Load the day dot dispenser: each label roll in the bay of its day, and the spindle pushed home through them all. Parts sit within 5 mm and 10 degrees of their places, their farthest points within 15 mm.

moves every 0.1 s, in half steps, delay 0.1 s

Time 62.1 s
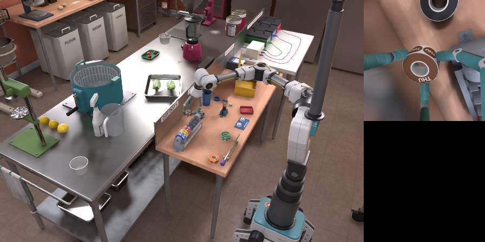C539 R514809659477597502511505401053t500465699i523513699m468520699e623737666

R497448487462530485500
R497456485462530485500
R498464483464530485500
R496468481464530485500
R499472479464530485500
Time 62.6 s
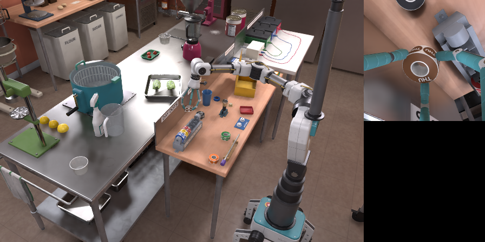C539 R513799656485597480489478403053t500465699i523513699m468520699e616733662

R499476477464530485500
R500480475464530485500
R500484473464530485500
R501486469464530485500
R501488469464530485500
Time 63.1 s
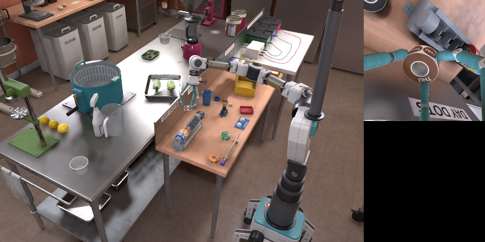C539 R513794650488590458465457417053t500465699i523513699m468520699e611734658

R502490467462528485500e489510487
R502492466462528485500e494512490
R502494464462530485500
R503494462464530485500
R505496460464530485500
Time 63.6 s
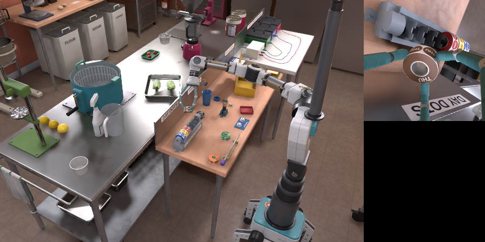C539 R512792642486578438444442440053t500465699i523513699m468520699e611736657

R503498460464530485500
R506500458464530485500
R506500456462530485500i484492495m517488496
R506502456462530485500
R505504454462530487500
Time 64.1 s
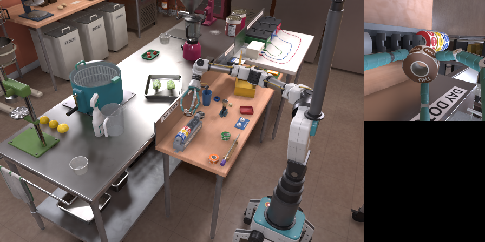C539 R512791633479561424428438470053t500465699i523513699m468519699e617743662

R505508454464530487500
R507510454464530485500e548540522
R506514456464530485500e549538520
R508516457462530485500
R507522463464528485500
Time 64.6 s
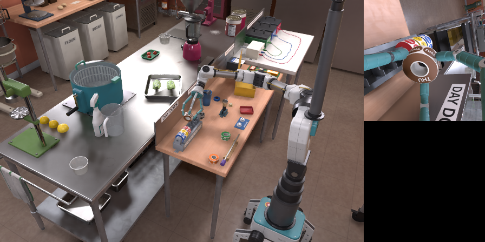C539 R512792625468545417419441500053t500465699i522513699m467519699e627752667

R506524473468526488500
R504520482477518493500
R504512491487512495500
hold
hold
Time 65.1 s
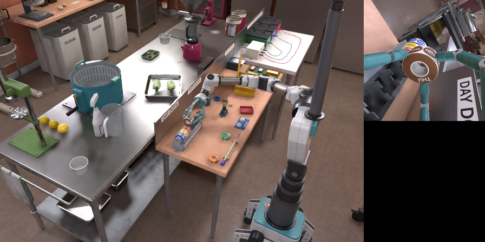C539 R512795619455529415417452528053t500465699i522513699m467519699e635759669

Rm519489495
hold
hold
R501508496499500504500
R501520496497502505500
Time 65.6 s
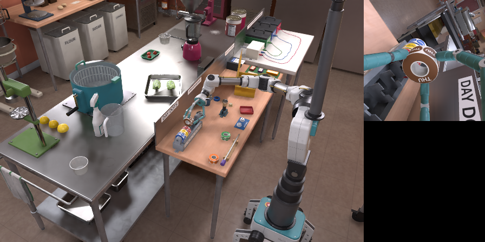C539 R512796619454528416417452529053t500465699i523513699m468519699e636760669

R501534494495502503500e499542485
R501540496e496544483
R501546496e492538482
R501546496e489530485
R501538496
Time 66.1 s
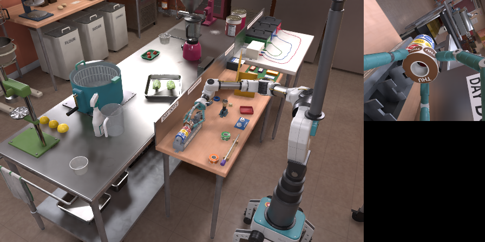C539 R512804618453525415418452531053t500465699i523513699m468519699e636766667

R501528496t500509499i488493497m514491497
R501514496t500503499i496498499m505497499
Rt500499500i500501500m499500500
Rt500499500i501501500m499501500
Rt500499500i502501500m499501500
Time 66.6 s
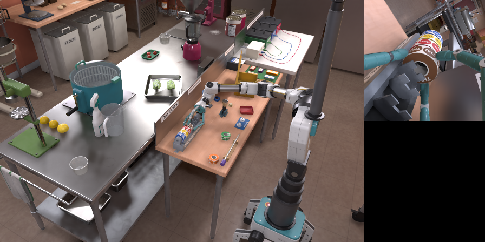C539 R512809618453525415418452531056t500464699i523514699m466520699e635769665

Rt500498500i502501500m499501500
Rt500494500i506504500m496502500
Rt500494500i511506500m495503500
Ri510505500m496501500
Rt500500501m499500500
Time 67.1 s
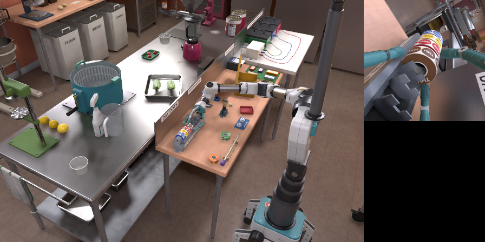C539 R512809618453526415418452531068t500458699i530518699m462522699e635769665

Ri503501500m502498500
R502488499m502499500
R502472499
R503446497505502497500
R505420495513504489500
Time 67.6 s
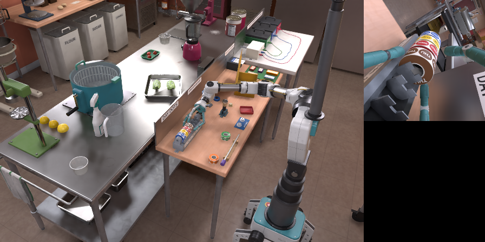C539 R512806619453526415418452531073t500458700i537521699m463522699e635768666

R510408494521506480500e518414535
R514412493528508476500e516400535
R520428492531510472500e518400529
R527444492532510470500e515404522
R533456489532512469500e510410517
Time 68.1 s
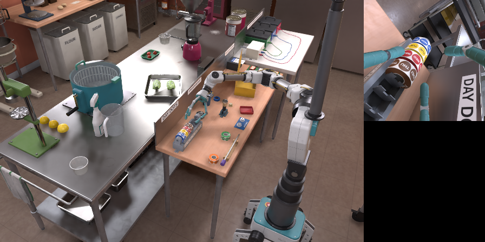C539 R514793618454543422413459528073t500458700i537521699m463522699e639752672

R537466490534512469500
R542474489534512469500
R545480490534512469500
R548486487533512467500
R552492488533510467500
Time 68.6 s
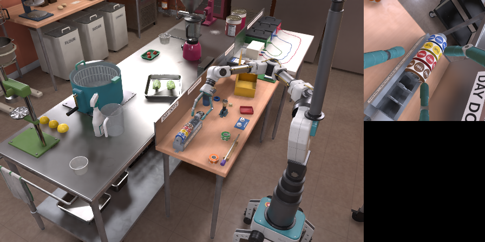C539 R524787618462572441408474527073t500458700i537521699m463522699e642735675

R555496486534510469500
R559500487534510469500
R563504486534512469500e488448489
R565510487534512469500e485446486
R567514485534512469500e481456485
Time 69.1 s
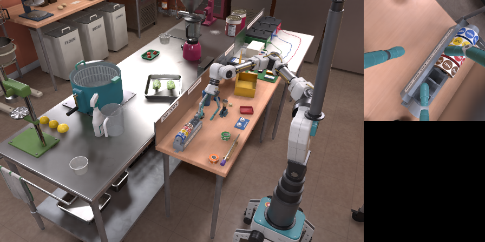C539 R536789617477590463405488531073t500458700i537521699m463522699e640723674

R569518486534510469500e477464484
R571522486534510467500e475466484
R574528484533510467500e470466481
R574534484532512469500
R574540484534512469500
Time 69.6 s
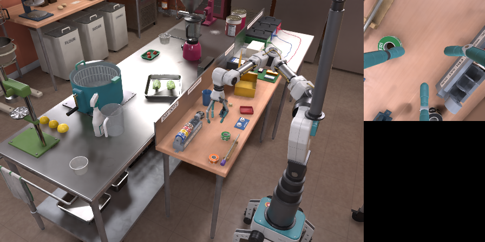C539 R552795616497599487407502537073t500458700i537521699m463522699e635714670

R571546486534510469500
R567556487534510467500
R556562489530510470500
R539562491524508475500
R522548493518506484500
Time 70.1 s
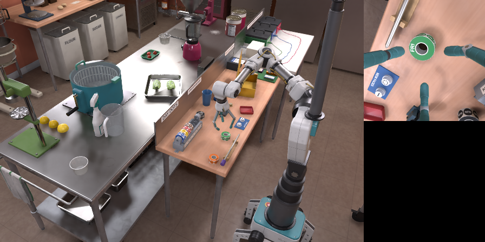C539 R567806615519598509412513546073t500458700i537521699m463522699e625711664

R512528495
hold
hold
hold
hold
R499512496500500498500
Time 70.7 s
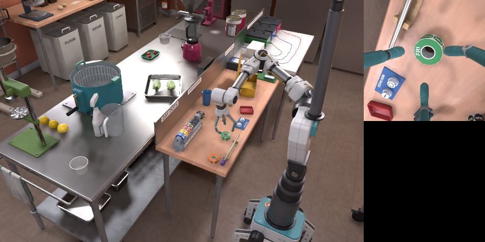C539 R570811615524596515414514548073t500458700i537521699m463522699e619714661

R499528496
R499544496e488522497
R499550496e488524497
R501550496
R501546496
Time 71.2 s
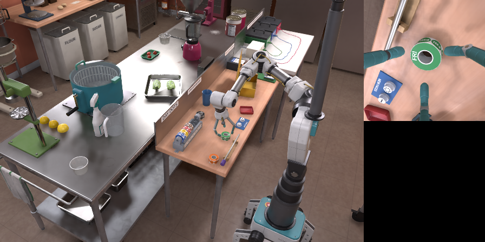C539 R570816615525596515414515548073t500458700i537521699m463522699e617716660

R500534498
R500524498
hold
R500506498
hold
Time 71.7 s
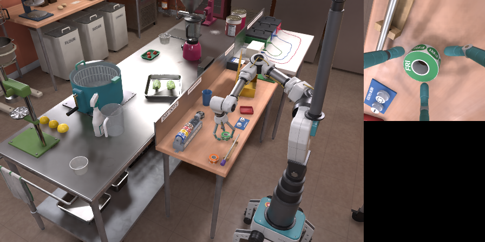C539 R570824615525596515414515548073t500458700i537521699m463522699e616721660

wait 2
Ri500501501
Rt500503500i498499501m502499501
Rt500505499i496498500m504498500
Rt500506500i496498500m504497500
Rt500505500i495498500m504497500
